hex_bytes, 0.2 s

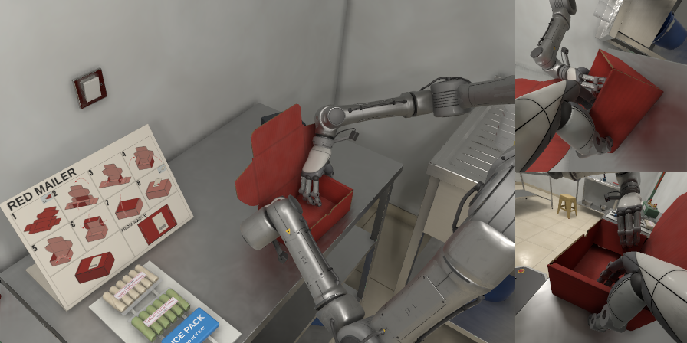R 206 977 1058, 24 95 -18, -66 3 -75, 55, tips 13 15 134, 25 86 135, 6 87 135, -11 87 131. L 55 954 921, -21 84 50, -68 24 -69, 42, tips 14 -24 133, 25 -83 136, 6 -82 135, -11 -79 132. Base. Camera 1001, 0 64 77, 100 -1 0

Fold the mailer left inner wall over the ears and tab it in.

80080080080080080077C80080080080080080080080080080080080081A8198147B181D7C4AA68047DC7F980081A7F98008187FF801824800800800800
